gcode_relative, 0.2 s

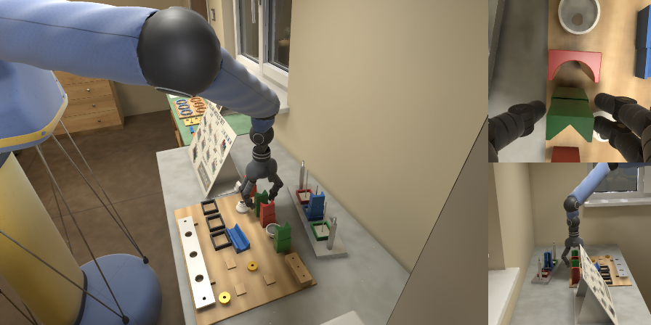R 757 -316 821, -1 0 -100, -100 1 1, 57, tips 0 -40 176, 15 39 178, -15 39 178. Base. Camera 462 -1011 1471, 27 79 -54, 94 -34 -4

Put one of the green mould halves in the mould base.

G91 G1 X0.3 Y0.1 Z-10.7 A0.0 B0.0 C0.0 S57.1
